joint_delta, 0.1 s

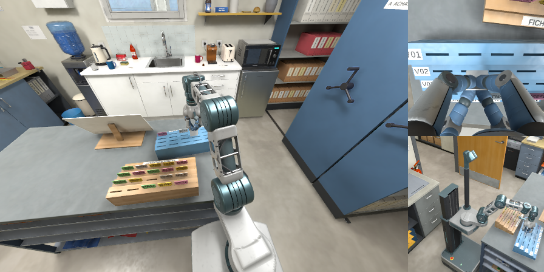R joints -15 1 26 76 -2 78 -36, 638 159 175, -1 1 -100, 60 80 0, 3, tips 0 -11 157, 11 0 157, 0 11 157, -11 0 158. Torso joints 589. Base. Camera 22 156 704, 71 -6 -70, -9 -100 0

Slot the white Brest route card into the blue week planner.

R511502523488507486481497t500509495i487499492m499486492r516499491 B500500500
